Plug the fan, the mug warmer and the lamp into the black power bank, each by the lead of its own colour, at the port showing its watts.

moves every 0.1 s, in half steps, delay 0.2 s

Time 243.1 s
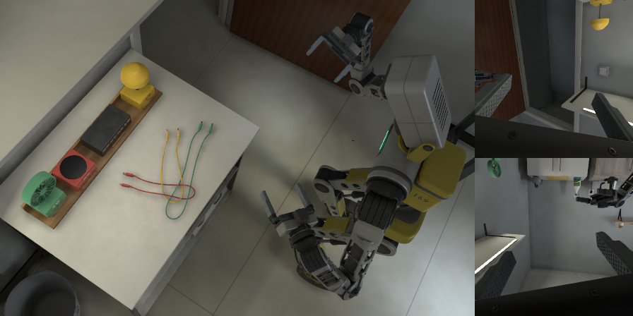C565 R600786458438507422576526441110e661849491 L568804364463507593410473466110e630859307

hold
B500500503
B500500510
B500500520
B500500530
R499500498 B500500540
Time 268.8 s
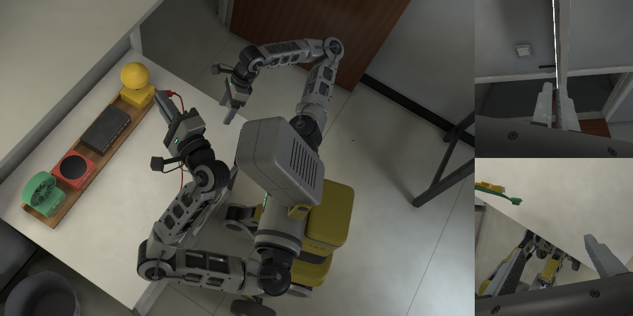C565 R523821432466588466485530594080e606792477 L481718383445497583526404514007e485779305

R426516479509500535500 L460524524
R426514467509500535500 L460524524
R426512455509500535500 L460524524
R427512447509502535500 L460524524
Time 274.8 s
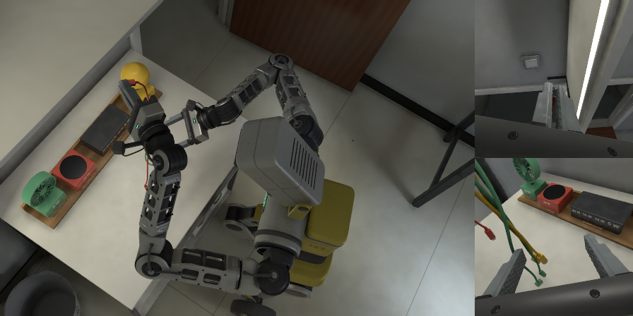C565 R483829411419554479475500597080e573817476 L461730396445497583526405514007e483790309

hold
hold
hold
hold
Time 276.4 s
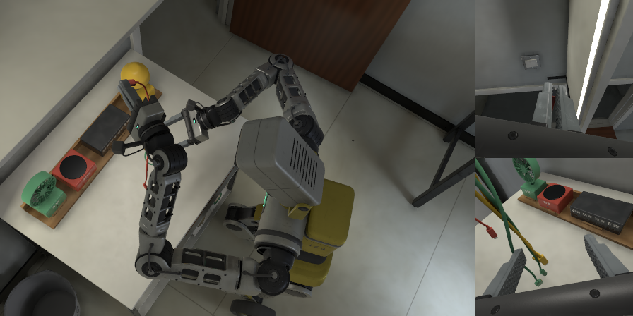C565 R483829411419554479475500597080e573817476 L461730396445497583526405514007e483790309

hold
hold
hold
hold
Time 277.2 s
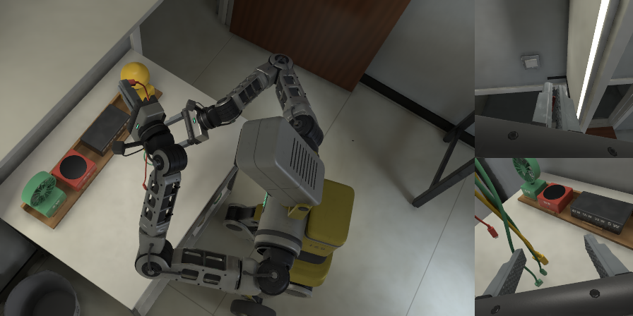C565 R483829411419554479475500597080e573817476 L461730396445497583526405514007e483790309

hold
hold
hold
hold
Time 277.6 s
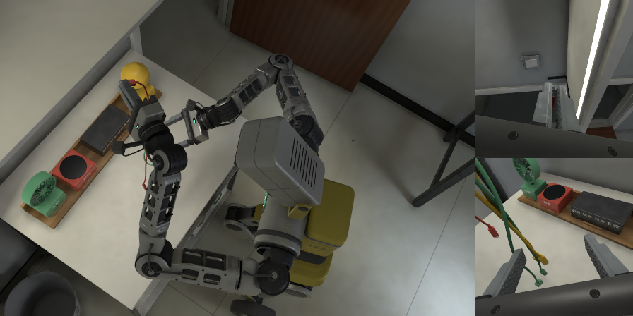C565 R483829411419554479475500597080e573817476 L461730396445497583526405514007e483790309

hold
hold
hold
hold
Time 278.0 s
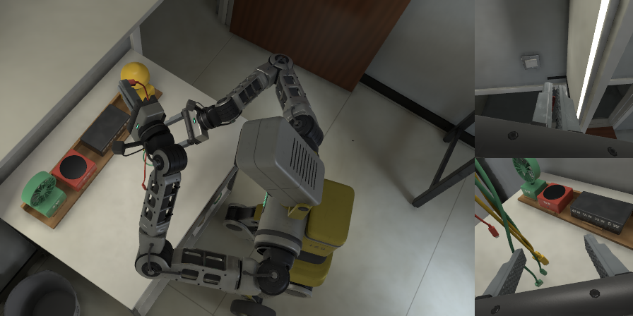C565 R483829411419554479475500597080e573817476 L461730396445497583526405514007e483790309

hold
hold
hold
hold
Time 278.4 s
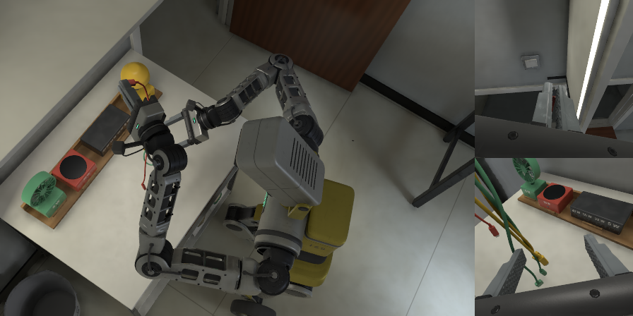C565 R483829411419554479475500597080e573817476 L461730396445497583526405514007e483790309

hold
hold
hold
hold
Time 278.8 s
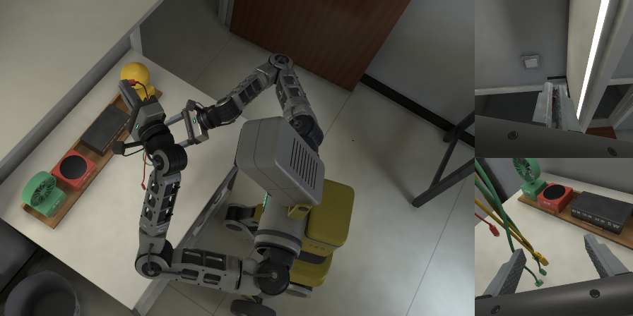C565 R483829411419554479475500597080e573817476 L461730396445497583526405514007e483790309

hold
hold
hold
hold
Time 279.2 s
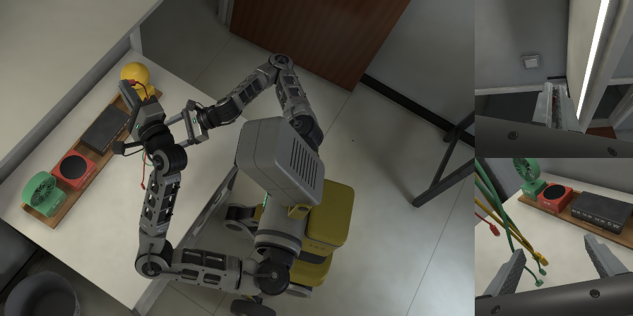C565 R483829411419554479475500597080e573817476 L461730396445497583526405514007e483790309

hold
hold
hold
hold
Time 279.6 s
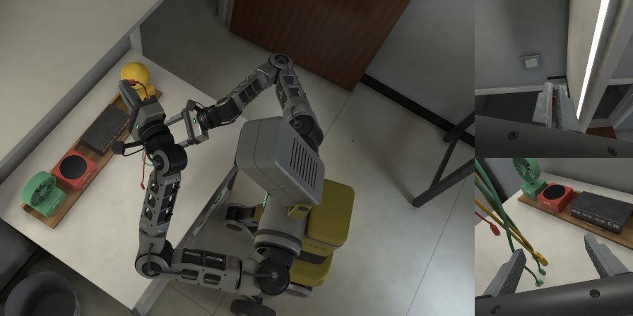C565 R483829411419554479475500597080e573817476 L461730396445497583526405514007e483790309

hold
hold
hold
hold
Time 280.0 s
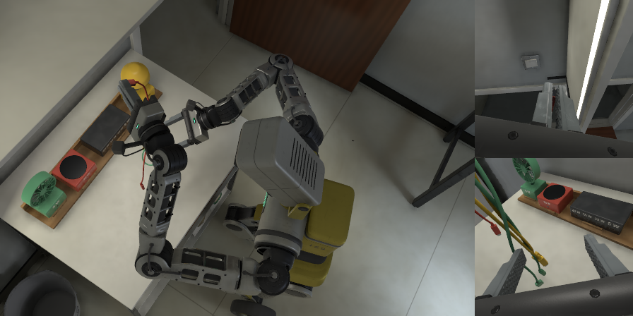C565 R483829411419554479475500597080e573817476 L461730396445497583526405514007e483790309

hold
hold
hold
hold
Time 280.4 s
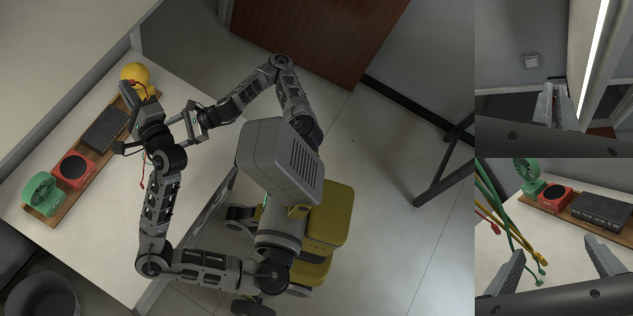C565 R483829411419554479475500597080e573817476 L461730396445497583526405514007e483790309

hold
hold
hold
hold
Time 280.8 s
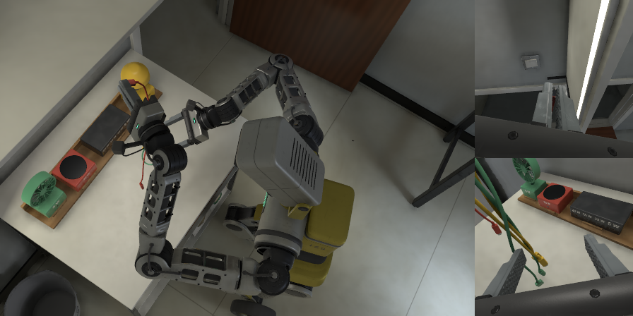C565 R483829411419554479475500597080e573817476 L461730396445497583526405514007e483790309

hold
hold
hold
hold
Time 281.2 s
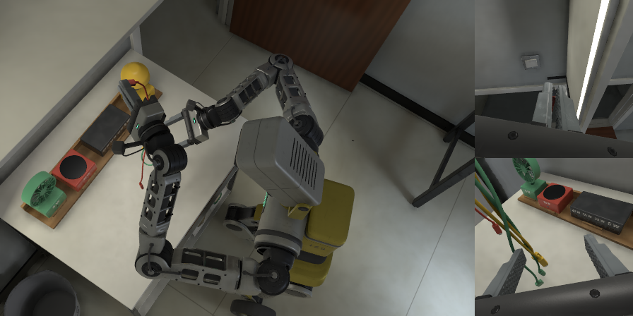C565 R483829411419554479475500597080e573817476 L461730396445497583526405514007e483790309

hold
hold
hold
hold
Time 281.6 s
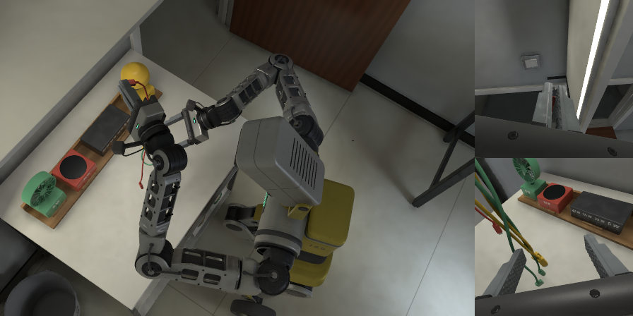C565 R483829411419554479475500597080e573817476 L461730396445497583526405514007e483790309

hold
hold
hold
hold
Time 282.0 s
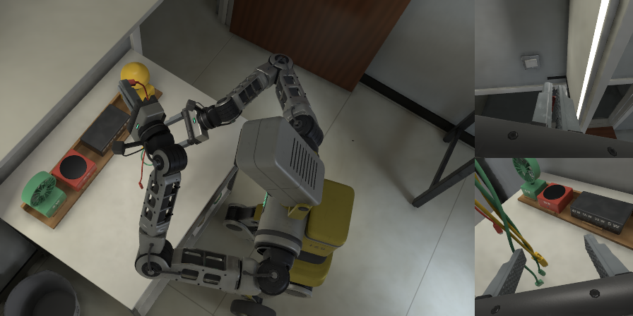C565 R483829411419554479475500597080e573817476 L461730396445497583526405514007e483790309

hold
hold
hold
hold
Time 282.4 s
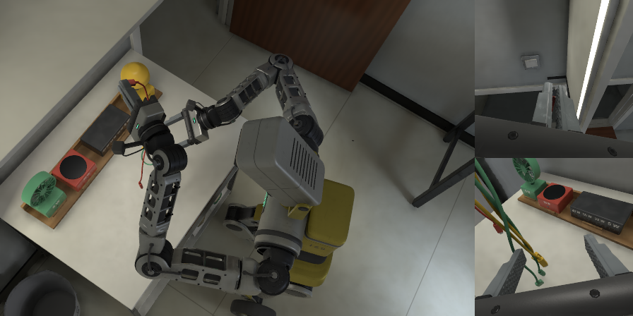C565 R483829411419554479475500597080e573817476 L461730396445497583526405514007e483790309

hold
hold
hold
hold
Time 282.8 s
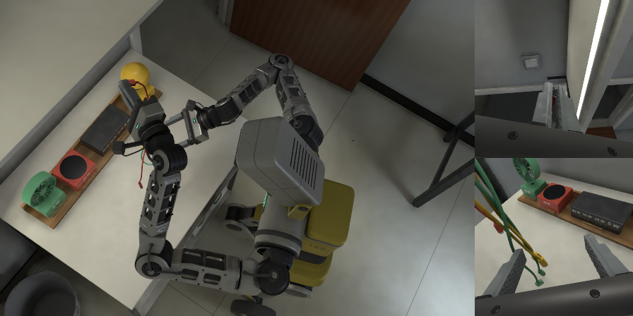C565 R483829411419554479475500597080e573817476 L461730396445497583526405514007e483790309

hold
hold
hold
hold
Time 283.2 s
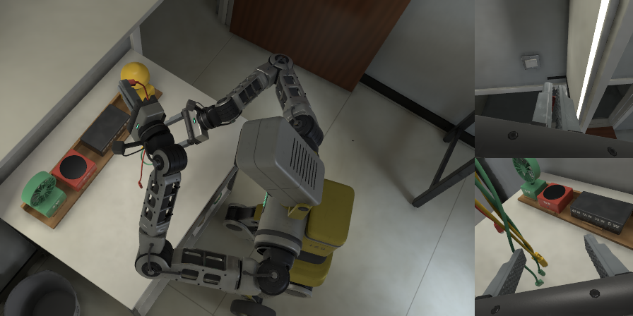C565 R483829411419554479475500597080e573817476 L461730396445497583526405514007e483790309

hold
hold
hold
hold
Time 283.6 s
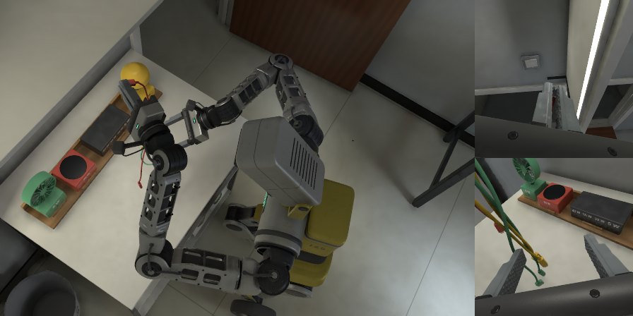C565 R483829411419554479475500597080e573817476 L461730396445497583526405514007e483790309

hold
hold
hold
hold
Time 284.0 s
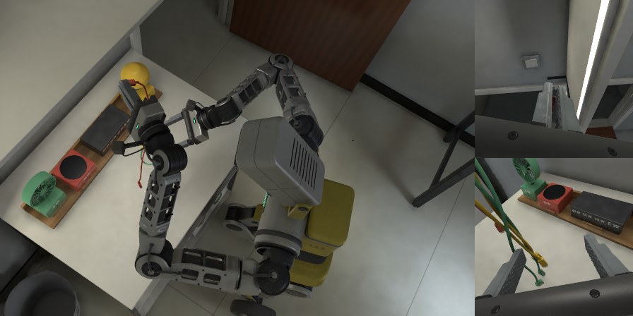C565 R483829411419554479475500597080e573817476 L461730396445497583526405514007e483790309

hold
hold
hold
hold
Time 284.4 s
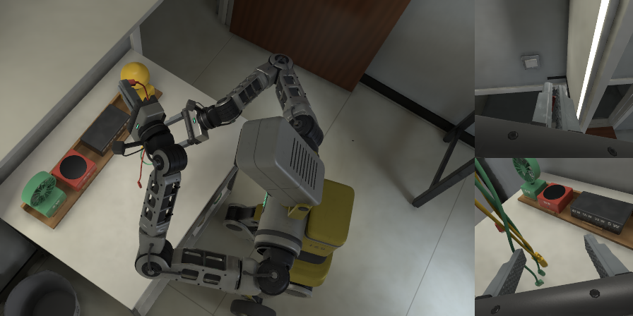C565 R483829411419554479475500597080e573817476 L461730396445497583526405514007e483790309

hold
R505496509
R512490516
R514488517
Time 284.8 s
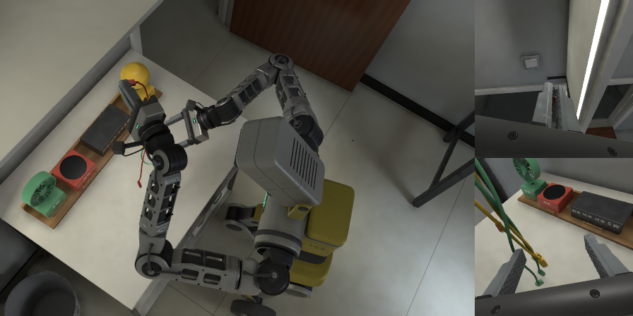C565 R483829411419554479475500597080e573817476 L461730396445497583526405514007e483790309

R513490515
R506494510
hold
hold
